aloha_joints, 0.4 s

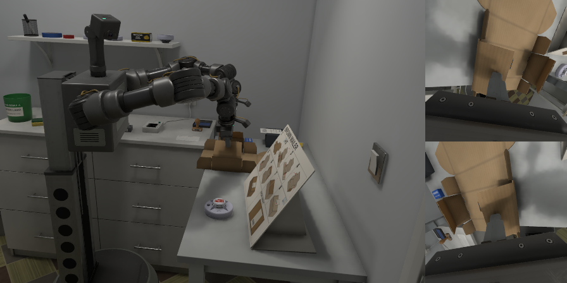R joints 111 19 -112 91 -50 18 1, 597 -59 124, 13 38 -92, -17 -90 -40, 0. L joints 105 22 -104 71 -67 31 -45, 635 138 125, -1 -40 -92, -17 -90 40, 0. Torso joints 722. Base. Camera 415 -1417 628, 8 94 -34, 100 -7 4
[1.827, 0.389, -1.813, 1.238, -1.167, 0.535, -0.778, 0.00, 1.941, 0.334, -1.953, 1.596, -0.870, 0.310, 0.012, 0.00, 0.722, 0.000, 0.000, 0.000]

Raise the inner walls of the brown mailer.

[1.897, 0.405, -1.979, 1.123, -1.254, 0.557, -0.977, 0.00, 2.021, 0.430, -2.032, 1.674, -1.009, 0.341, -0.074, 0.00, 0.721, 0.000, 0.000, 0.000]
